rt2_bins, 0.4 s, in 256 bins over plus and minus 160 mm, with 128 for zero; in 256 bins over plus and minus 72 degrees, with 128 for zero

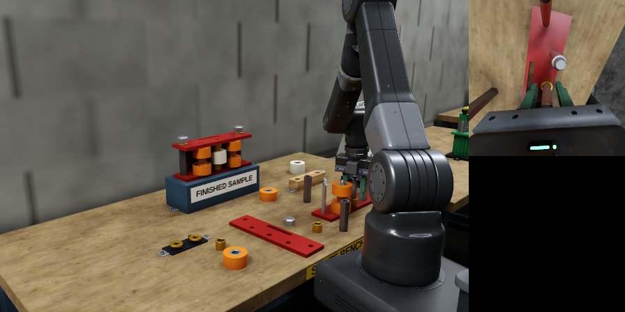R 442 -251 43, 0 0 -100, -87 -50 0, 37. Base. Camera -455 660 504, 84 -47 -26, -49 -87 -1

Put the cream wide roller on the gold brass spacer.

0 128 129 184 128 128 128 170 128 128 128
